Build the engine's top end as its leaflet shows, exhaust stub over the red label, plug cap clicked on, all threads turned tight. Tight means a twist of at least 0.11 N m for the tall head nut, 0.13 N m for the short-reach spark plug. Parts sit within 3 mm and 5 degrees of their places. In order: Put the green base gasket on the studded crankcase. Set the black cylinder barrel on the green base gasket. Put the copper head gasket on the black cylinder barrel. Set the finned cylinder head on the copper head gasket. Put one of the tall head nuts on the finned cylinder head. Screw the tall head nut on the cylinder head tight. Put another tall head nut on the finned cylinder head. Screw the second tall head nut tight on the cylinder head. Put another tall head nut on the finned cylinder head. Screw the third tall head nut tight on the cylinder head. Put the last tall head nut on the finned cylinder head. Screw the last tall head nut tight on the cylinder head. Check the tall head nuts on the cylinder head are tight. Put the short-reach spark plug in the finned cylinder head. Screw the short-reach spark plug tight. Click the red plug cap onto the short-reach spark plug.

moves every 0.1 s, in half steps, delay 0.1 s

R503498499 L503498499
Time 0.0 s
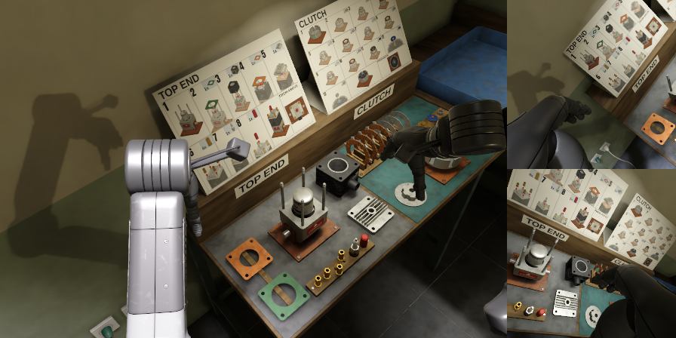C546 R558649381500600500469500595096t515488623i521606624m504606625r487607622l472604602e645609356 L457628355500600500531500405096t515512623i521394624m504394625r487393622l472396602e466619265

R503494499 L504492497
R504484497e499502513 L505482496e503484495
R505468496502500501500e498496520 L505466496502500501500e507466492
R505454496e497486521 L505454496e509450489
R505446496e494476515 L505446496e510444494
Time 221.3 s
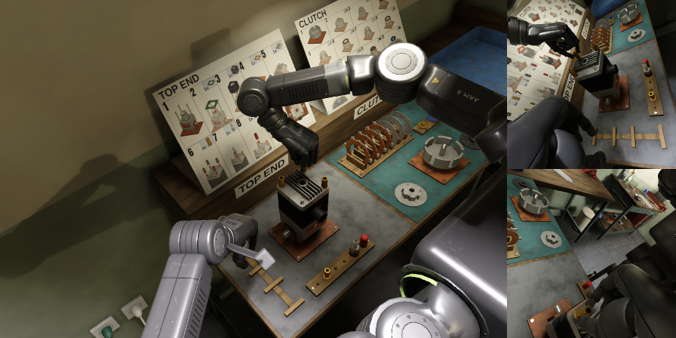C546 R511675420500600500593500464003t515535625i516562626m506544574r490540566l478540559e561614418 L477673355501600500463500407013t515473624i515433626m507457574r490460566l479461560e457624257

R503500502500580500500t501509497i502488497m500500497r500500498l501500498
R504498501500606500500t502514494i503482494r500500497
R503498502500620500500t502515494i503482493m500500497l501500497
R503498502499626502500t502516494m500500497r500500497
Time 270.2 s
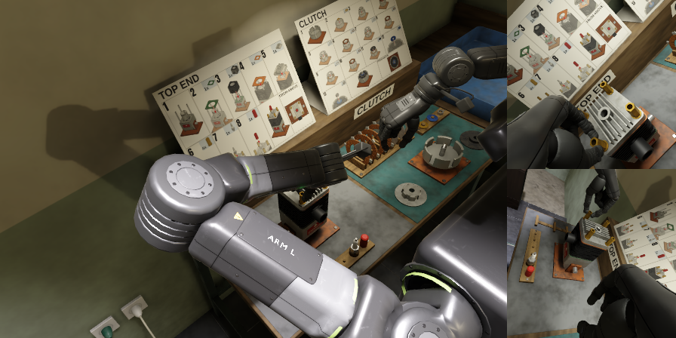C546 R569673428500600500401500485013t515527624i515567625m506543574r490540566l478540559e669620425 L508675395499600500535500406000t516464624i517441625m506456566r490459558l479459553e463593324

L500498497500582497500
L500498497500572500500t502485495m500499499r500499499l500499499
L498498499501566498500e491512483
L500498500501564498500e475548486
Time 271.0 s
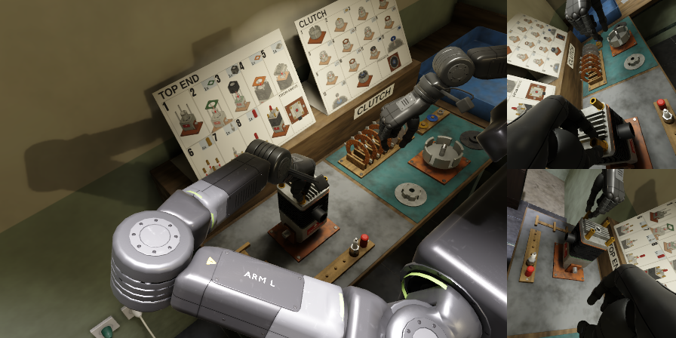C546 R569673428500600500401500485013t515527624i515567625m506543574r490540566l478540559e669620425 L508675395500600500441500419001t515464624i517441625m506455563r490458556l478458551e454605313

L500498497501602498500
L500498497501612498500
L501498498500620500500
L501498498502624501500e545520599
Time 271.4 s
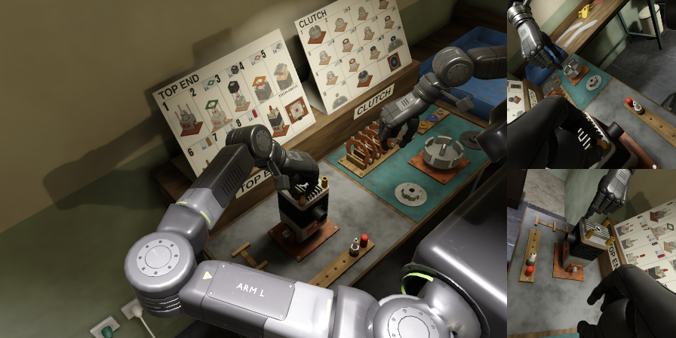C546 R569673428500600500401500485013t515527624i515567625m506543574r490540566l478540559e670620425 L508675395500600499405500469001t516464624i517441625m506455563r489457556l478458551e453624320

L501498496502624501500
L501498496500624500500e560486595
L501498496499624502500t502484494r500499500
L501498496500624503500e567466583
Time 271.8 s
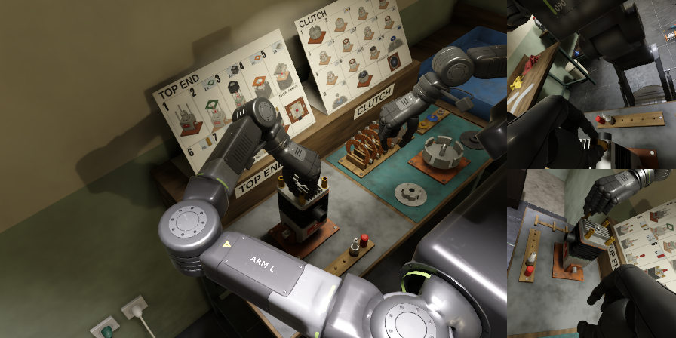C546 R569673428500600500401500485013t515527624i515567625m506543574r490540566l478540559e669620425 L509675395501600500411501546001t516464624i517441625m506455563r489457556l478458551e462627338

L501498496500624503500e567452570
L499498494500624503500e564430555
L498498496500614503500e555436540
L497498495500594503500
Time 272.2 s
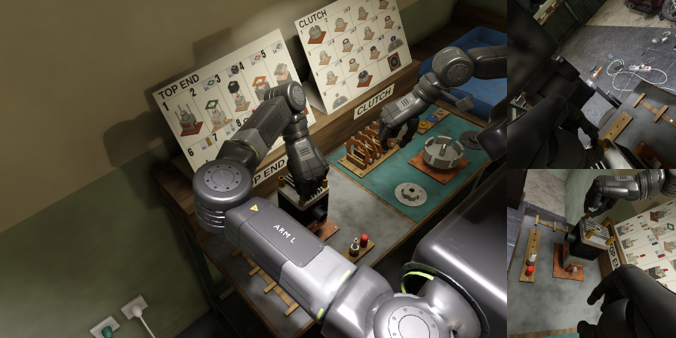C546 R569673428500600500401500485013t515527624i515567625m506543574r490540566l478540559e670620425 L509675395501600500472500596001t517464624i517442625m506455563r490457556l478458551e474619352

L497498495500568503500
L498498496500536503500
hold
L497498498502502501500
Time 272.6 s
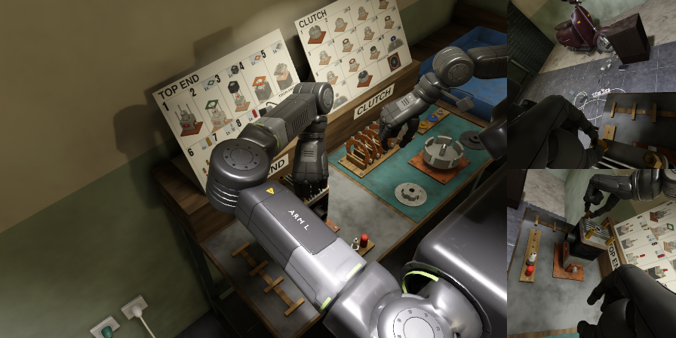C546 R569673428500600500401500485013t515527624i515567625m506543574r490540566l478540559e669620425 L509675395500600499519501598001t517464624i517441625m506455563r490457556l478458551e479614355

Le503490500
hold
hold
L498498496500498500500t502486495i501513496
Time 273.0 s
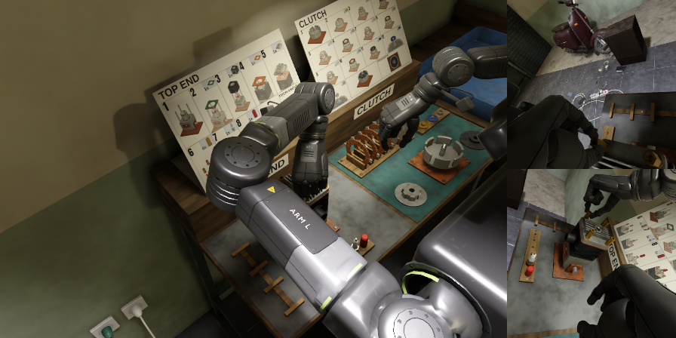C546 R569673428500600500401500485013t515527624i515567625m506543574r490540566l478540559e669620425 L509675395500600500520500598001t516464624i517441625m506455563r490457556l478458551e480613355

L498498496500494500500t501494498i500505498
L498498496500480500500t500501500i501500500
L498498496500460500500t500501500i500499500
L500498497500426500500t500501500i500498500e480512484
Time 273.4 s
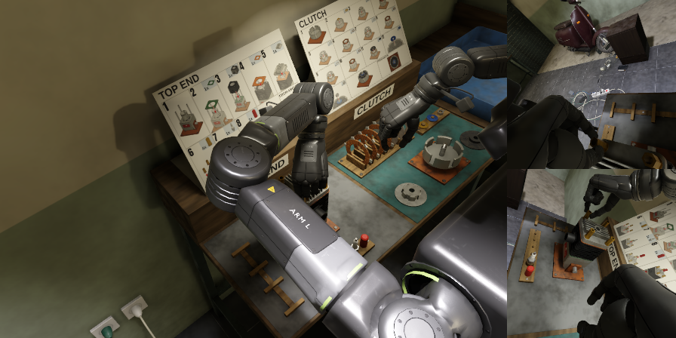C546 R569673428500600500401500485013t515527624i515567625m506543574r490540566l478540559e669620425 L509675395500600500516500599002t516465624i517441625m506455563r490457556l478458551e479613355

L500498497502394501500t501502500i500498500
L500498497502376501500i500498500e452506455
L500498497501370498500
L500498497501368498500e435498424
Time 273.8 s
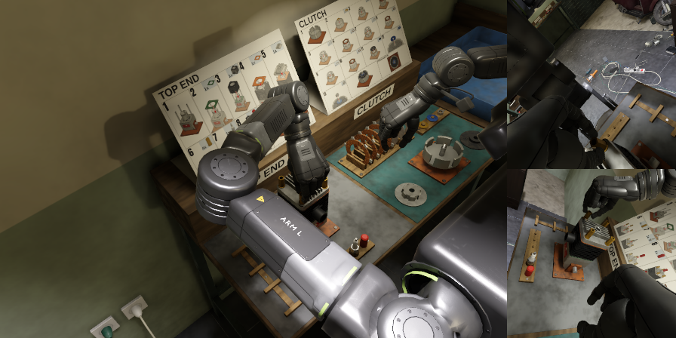C546 R569673428500600500401500485013t515527624i515567625m506543574r490540566l478540559e669620425 L509675395499600500458500591006t516468624i517438625m506455563r490457556l478458551e473615350

L501496498501368498500t499502500m500501504r500502503l500501503e435492414
L501496498501368498500i499499500m500502507r500501503e440478405
L501496498501370498500t499502500m500502507r500502506l501502506
L500498497501370498500m500502504r500500504l500501503e459460400
